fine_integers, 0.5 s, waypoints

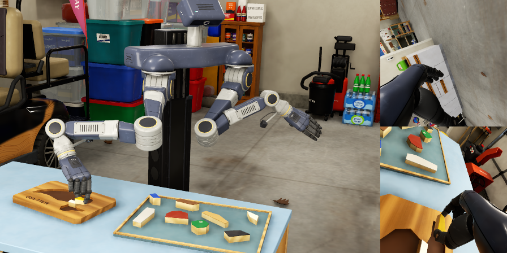R 209 -603 62, 0 1 -100, 100 8 0, 17, tips 15 24 124, 15 68 125, 7 46 63, -10 43 56, -22 42 51. L 307 408 166, -18 84 -50, -96 -4 29, 96, tips 15 12 123, 21 -106 124, 4 -106 125, -13 -107 122, -28 -104 102. Base. Camera 1587 -1288 706, -75 61 -25, 63 78 3
20893,-60255,6246,-21267,-23074,-128,1728,1523,2444,12412,1518,6792,12503,650,4551,6291,-1040,4262,5600,-2193,4191,5100,30692,40840,16598,-15646,17809,11925,9600,1508,1199,12309,2110,-10566,12423,397,-10619,12530,-1253,-10690,12154,-2813,-10438,10221,0,0,0

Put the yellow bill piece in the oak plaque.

19870,-61175,5563,-20396,-23902,66,211,1611,3622,12161,1728,5658,12251,653,4471,6343,-1014,4252,5600,-2153,4188,5094,30725,40878,16578,-15644,17819,11926,9600,1504,1196,12310,2110,-10564,12424,396,-10618,12530,-1255,-10691,12154,-2814,-10437,10222,-4,3,2
